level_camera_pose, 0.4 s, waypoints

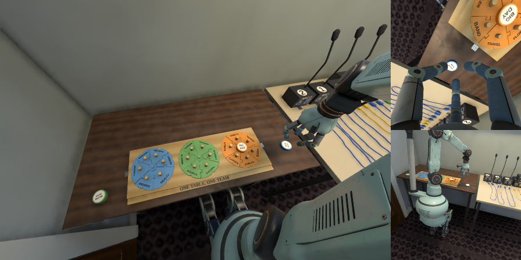R 389 435 260, 0 100 1, -30 -1 95, 38, tips 0 -27 147, 23 13 147, -23 14 147. Base. Head -12 56. Camera 1358, 0 83 56, 100 0 0
R597609315500600501470499595038t500500500i500500500m500500500 B500500500 E500500

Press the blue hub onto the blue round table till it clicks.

R607624321500600500455500589073t500482500i515509500m485508500
